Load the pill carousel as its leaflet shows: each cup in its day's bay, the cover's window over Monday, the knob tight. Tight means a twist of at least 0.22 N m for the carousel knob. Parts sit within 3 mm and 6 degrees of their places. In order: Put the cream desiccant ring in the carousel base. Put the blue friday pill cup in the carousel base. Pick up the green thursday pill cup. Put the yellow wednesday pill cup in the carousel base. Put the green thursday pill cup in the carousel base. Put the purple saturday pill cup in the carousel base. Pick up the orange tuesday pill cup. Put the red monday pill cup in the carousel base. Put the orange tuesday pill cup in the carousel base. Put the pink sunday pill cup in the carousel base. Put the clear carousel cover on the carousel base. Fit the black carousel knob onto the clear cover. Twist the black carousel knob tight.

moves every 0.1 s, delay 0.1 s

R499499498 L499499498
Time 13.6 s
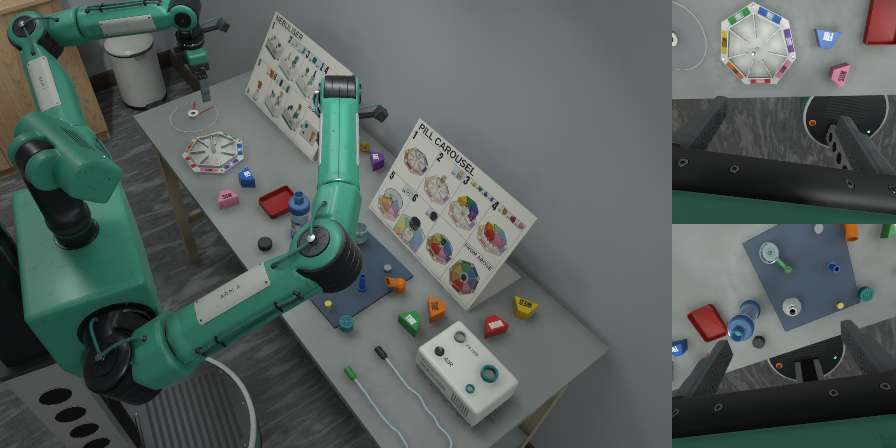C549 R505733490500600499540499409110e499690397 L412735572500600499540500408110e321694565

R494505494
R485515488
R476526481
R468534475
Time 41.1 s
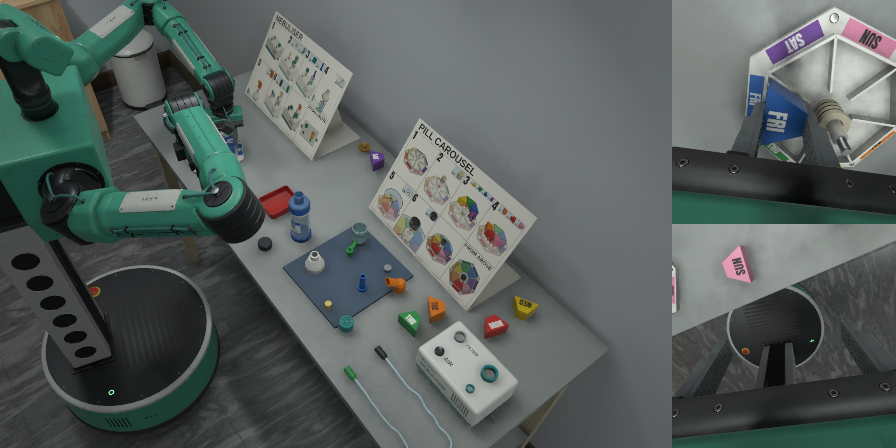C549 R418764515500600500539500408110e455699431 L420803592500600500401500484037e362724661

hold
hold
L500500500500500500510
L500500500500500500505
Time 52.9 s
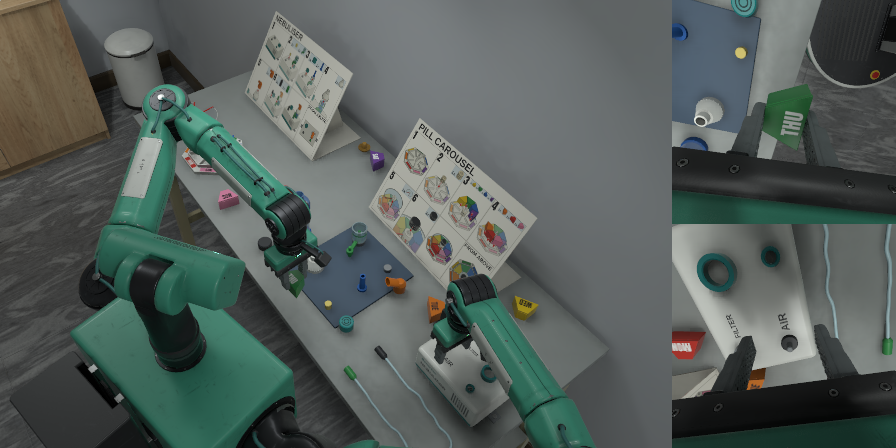C549 R572780404500600500405500469060e588711313 L474766442501600500423500436037e407701504

R536500515500540500500 L480486501
R536500516500539500500 L492495500500500500500
R536501518500539499500 L499499500
R534501519500540499500e501497521
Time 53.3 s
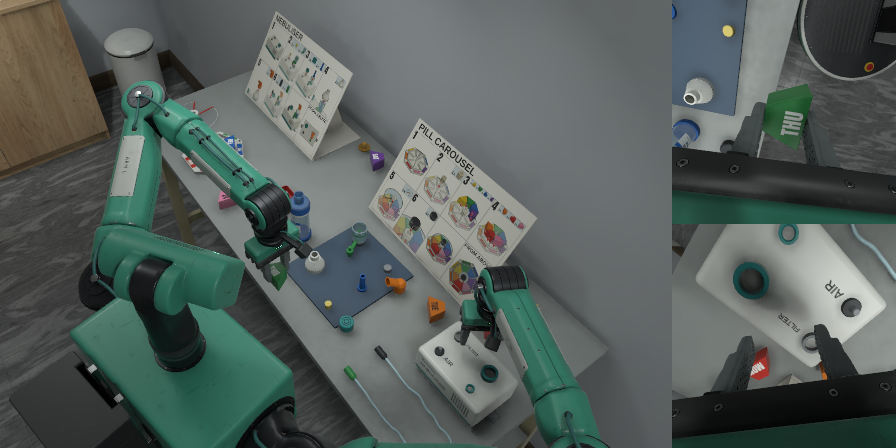C549 R588781411500600500403500526060e589711318 L471764442500600500423500436037e401700504

R532503520500540500500e501498525
R531505523500540499500e501500527
R529508525500540499500e500500530
R527509526500540499500
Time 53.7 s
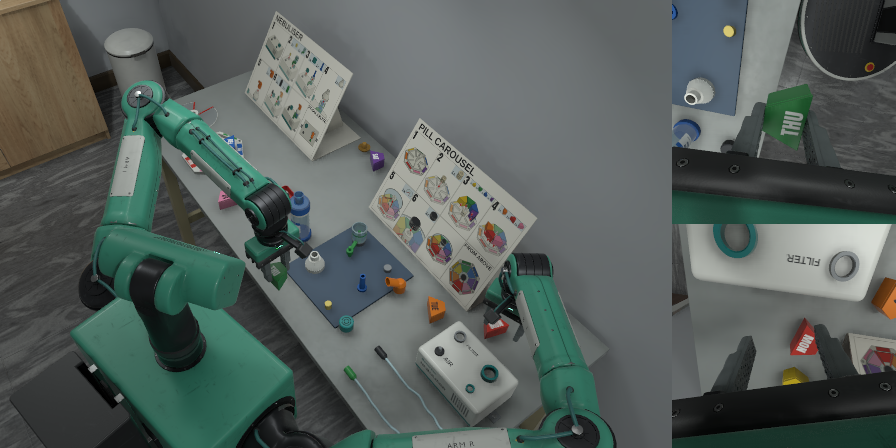C549 R599783420500600499429500571060e589710329 L470764442500600500423500436037e401700504

R524511528500539500500
R522513529501539500500
R522513530501540499500
R522513530500540499500
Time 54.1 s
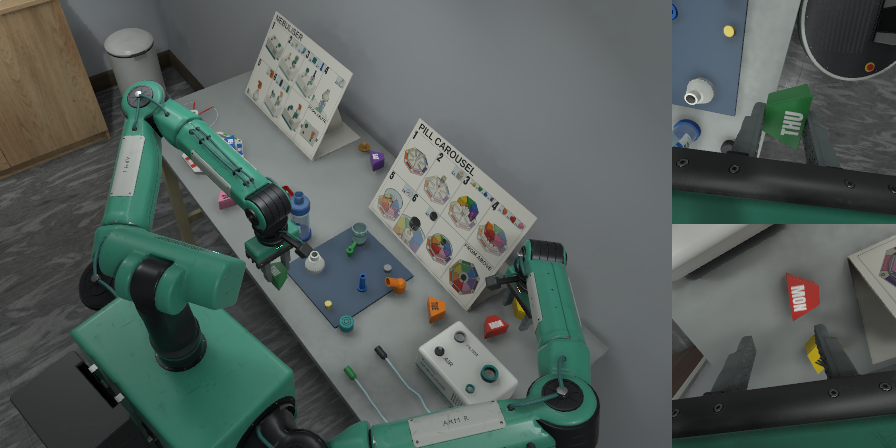C549 R610789432499600500480500598060e588713344 L471764442500600500423500436037e401700504

R521514530500540499500
R520514529500539499500
R517511524501533500500
R513508518501524500500
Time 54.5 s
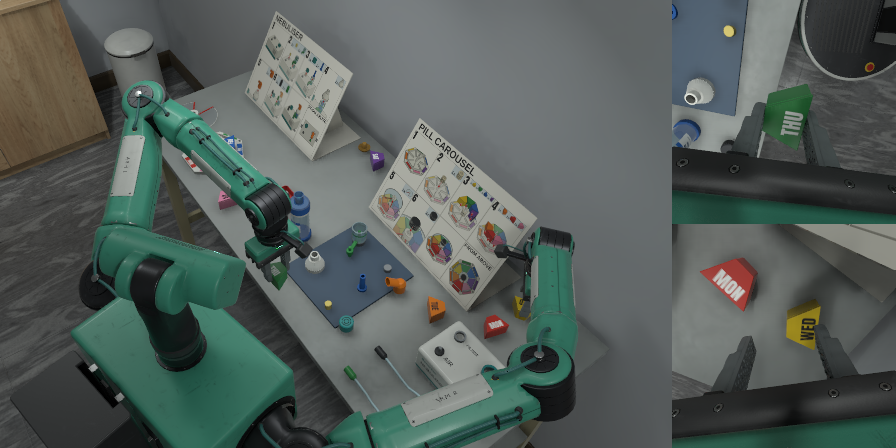C549 R619795445499600500538500592060e585718359 L470764442500600500423500436037e401700504

R506504509501513499500
R501500503500505499500
hold
hold
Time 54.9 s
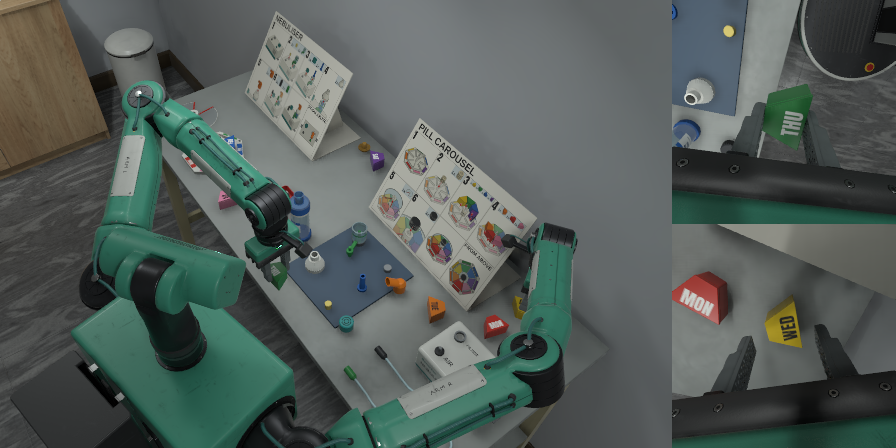C549 R620796447500600500546500589060e584720363 L470764442500600500423500436037e401700504

R501509497500498500500
R502518495e499508502
R501520496501498499500
R499515499501499499500
